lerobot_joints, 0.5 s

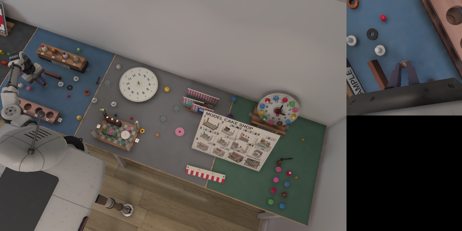R joints -83 90 103 58 -112 -92 -47, 599 467 49, -9 -33 -94, -96 27 0, 15. Torso joints 648. Base. Camera 99 -467 1643, 34 9 -94, 34 -94 3
{"j1.pos": -83.5, "j2.pos": 90.4, "j3.pos": 103.1, "j4.pos": 58.4, "j5.pos": -112.0, "j6.pos": -92.3, "j7.pos": -47.4, "grip.pos": 14, "t1.pos": 648.4, "forward.pos": 0.0, "left.pos": 0.0, "turn_left.pos": 0.0}

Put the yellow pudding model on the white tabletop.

{"j1.pos": -92.2, "j2.pos": 97.9, "j3.pos": 99.8, "j4.pos": 85.0, "j5.pos": -115.2, "j6.pos": -92.8, "j7.pos": -53.1, "grip.pos": 11, "t1.pos": 648.7, "forward.pos": 0.0, "left.pos": -0.3, "turn_left.pos": 0.0}
